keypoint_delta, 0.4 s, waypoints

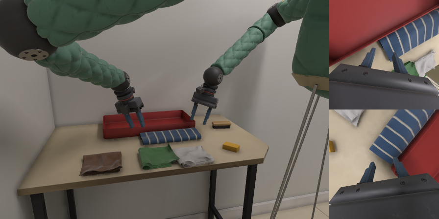R 155 341 1006, -30 94 -14, -88 -22 42, 51. L -121 344 950, 30 95 13, 88 -22 -43, 48. Base. Camera 417, 0 28 96, 100 0 0

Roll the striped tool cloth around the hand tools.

R475500501528504526525512487 L522501513476511510472503474 B500500500
